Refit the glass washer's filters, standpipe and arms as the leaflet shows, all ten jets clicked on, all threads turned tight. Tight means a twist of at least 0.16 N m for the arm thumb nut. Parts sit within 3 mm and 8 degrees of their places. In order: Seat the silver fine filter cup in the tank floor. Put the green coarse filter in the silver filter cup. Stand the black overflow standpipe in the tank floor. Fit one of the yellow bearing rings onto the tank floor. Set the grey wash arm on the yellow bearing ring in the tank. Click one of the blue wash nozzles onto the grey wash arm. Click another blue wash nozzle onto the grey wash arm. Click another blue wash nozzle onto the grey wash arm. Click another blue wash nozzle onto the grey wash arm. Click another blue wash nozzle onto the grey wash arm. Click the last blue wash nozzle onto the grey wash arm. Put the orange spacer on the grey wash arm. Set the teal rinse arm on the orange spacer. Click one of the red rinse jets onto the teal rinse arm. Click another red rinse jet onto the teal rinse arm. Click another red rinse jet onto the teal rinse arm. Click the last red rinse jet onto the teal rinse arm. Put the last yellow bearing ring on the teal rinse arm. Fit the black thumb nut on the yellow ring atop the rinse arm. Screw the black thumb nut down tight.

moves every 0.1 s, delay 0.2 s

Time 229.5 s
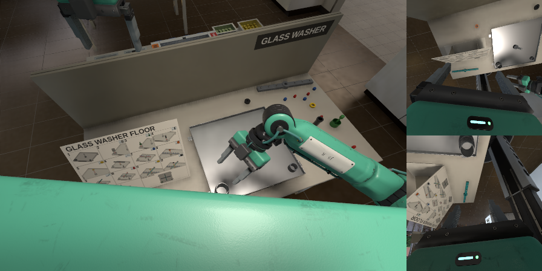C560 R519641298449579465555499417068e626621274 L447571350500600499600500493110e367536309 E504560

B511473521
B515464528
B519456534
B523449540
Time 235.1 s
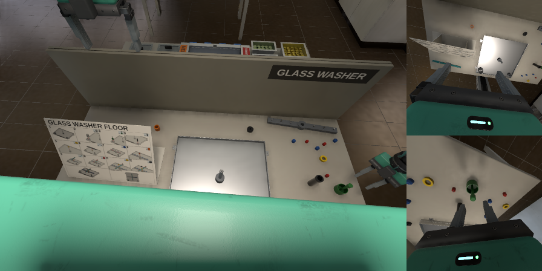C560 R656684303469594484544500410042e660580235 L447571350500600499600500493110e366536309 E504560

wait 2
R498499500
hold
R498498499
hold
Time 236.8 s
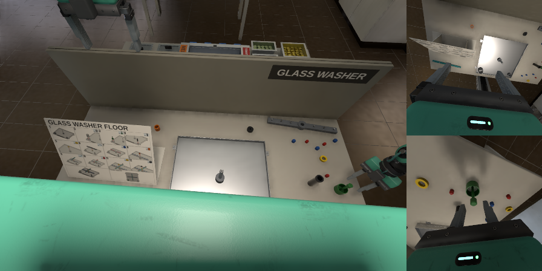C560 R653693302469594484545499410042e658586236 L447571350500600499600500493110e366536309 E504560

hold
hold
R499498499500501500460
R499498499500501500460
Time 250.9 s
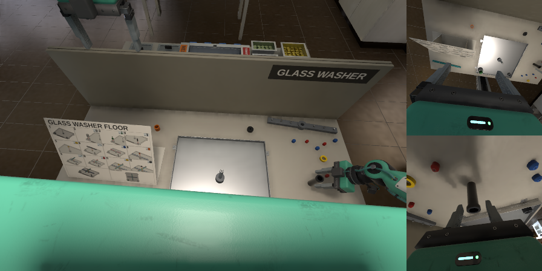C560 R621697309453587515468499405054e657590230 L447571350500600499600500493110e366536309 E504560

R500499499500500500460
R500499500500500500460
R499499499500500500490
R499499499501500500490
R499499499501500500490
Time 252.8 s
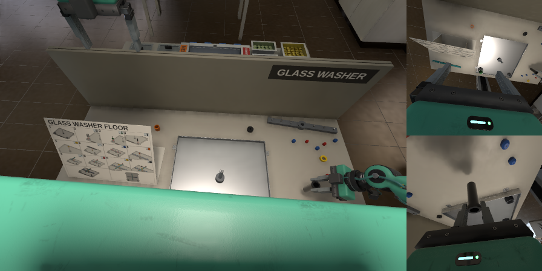C560 R605683297452587512476500403031e661573228 L447571350500600499600500493110e366536310 E504560

R456495467500495500500
R456499467500495500500
R457505469500494500500
R461511471500494500500
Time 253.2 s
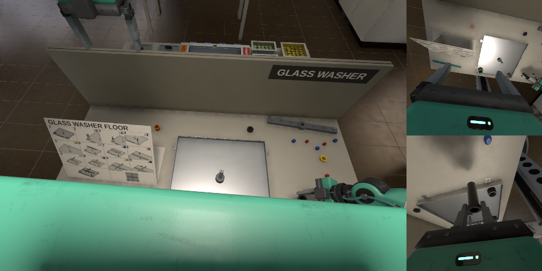C560 R586679283451587507484499401031e662571227 L447571351500600499600500493110e366536310 E504560

R472514478500496501500
R483514486500497500500
R492508494
R498502498
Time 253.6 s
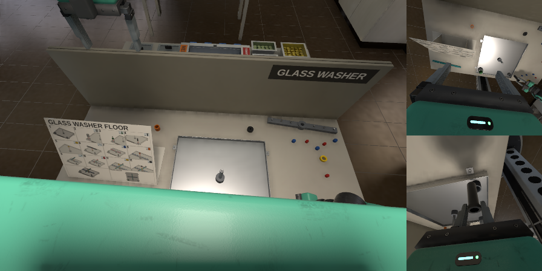C560 R569684271450586503493499400031e658585224 L447571351500600499600500493110e367536310 E504560

hold
hold
hold
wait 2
R500500500
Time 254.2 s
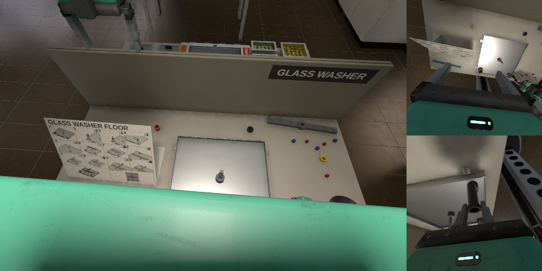C560 R568685270450587503494499400031e658586223 L447571351500600499600500493110e366536310 E504560

hold
R500499499
hold
hold
hold
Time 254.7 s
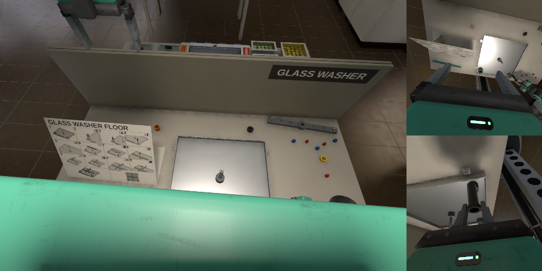C560 R568685270450587503494499400031e658586223 L447571351500600499600500493110e366536310 E504560

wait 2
R491501500
R482502500
R480501500
R482501500
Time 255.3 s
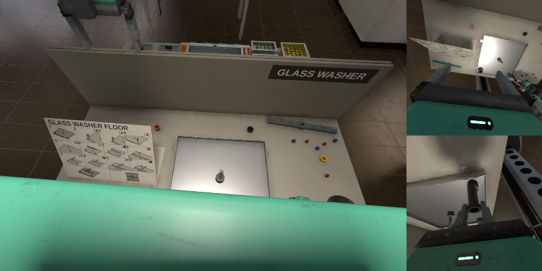C560 R565686270450587503494499400031e657587223 L447571351500600499600500493110e366536310 E504560

R489505500
R496508499
R500511499
R500512499
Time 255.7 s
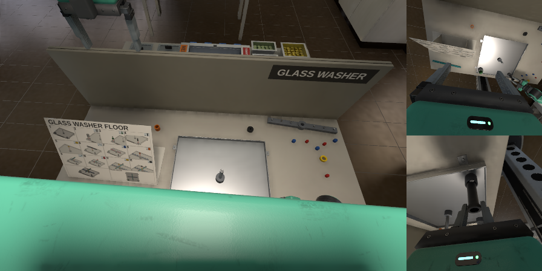C560 R559688270450587503494499400031e654595222 L447571351500600499600500493110e367536310 E504560

R500512499
R500511498
R500507498
hold
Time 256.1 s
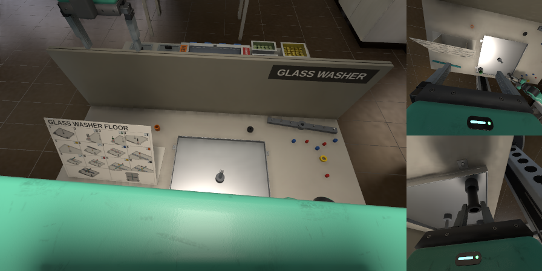C560 R559693270450587503494499400031e652599221 L447571351500600499600500493110e366536310 E504560

hold
R500501499500500500518
hold
hold
hold
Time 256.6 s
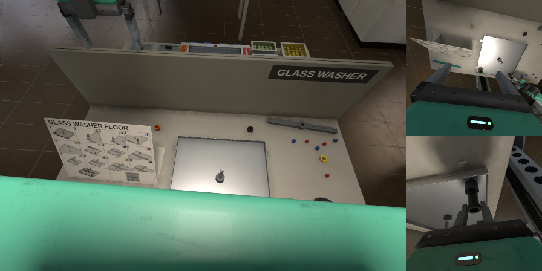C560 R560694270450587503494499400048e652600221 L447571351500600499600500493110e367536310 E504560

R499499499
hold
hold
hold
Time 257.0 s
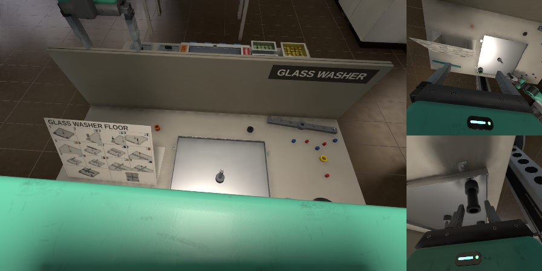C560 R559694270450587503494499400049e652600221 L447571351500600499600500493110e367536310 E504560

R500488499
R502478498500500500505
R516477495500497500500
R531481492500494500500
R542485490500492500500
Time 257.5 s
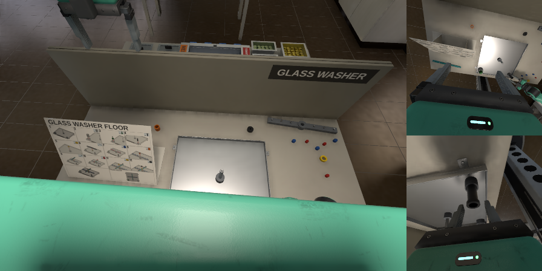C560 R560690270450587503494499400054e653596222 L447571351500600499600500493110e367536310 E504560

R549490488500491500500
R553496486500491500500
R553501486500491500500
R552504486500491500500
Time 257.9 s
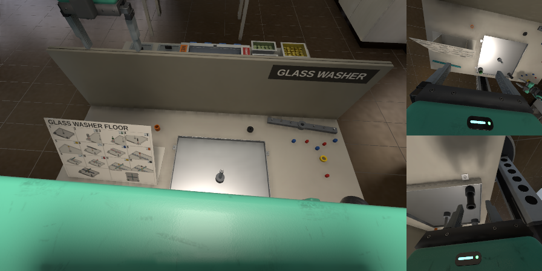C560 R577683266450587497505499400054e661575226 L447571351500600499600500493110e366536310 E504560

R552507486500490500500
R552510486500490500500
R551511487500490500500
R552511488500490500500
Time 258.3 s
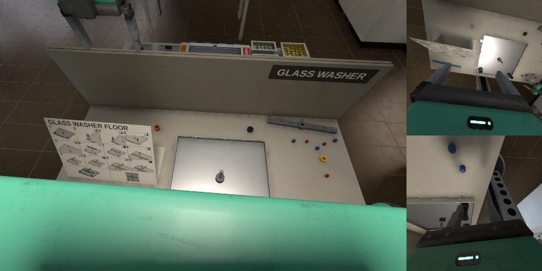C560 R601685261451587490519499402054e663560228 L447571351500600499600500493110e366536310 E504560

R552513489500490500500
R549516490500490500500
R545518491500491500500
R532518493500493499500
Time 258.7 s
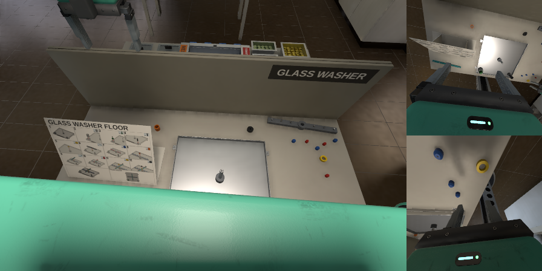C560 R624690256452586483533499406054e663558228 L447571351500600499600500493110e366536310 E504560

R518517496500495499500
R507510498500497499500
hold
hold
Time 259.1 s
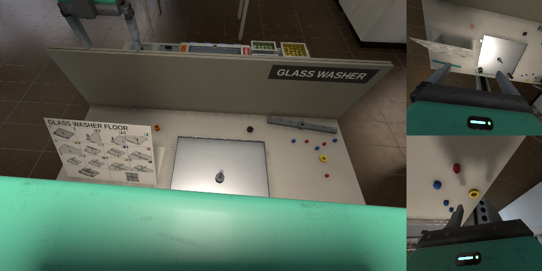C560 R639699253454586477543499410054e662567226 L447571351500600499600500493110e366536310 E504560

hold
hold
hold
hold
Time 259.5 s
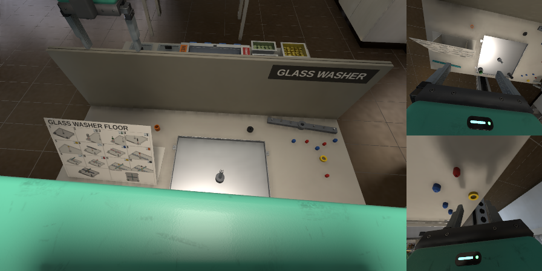C560 R640699253455586477544499410054e662567226 L447571351500600499600500493110e366536310 E504560

hold
R495507497
R490515495
R486521494
R486522494
R488519495501500500500
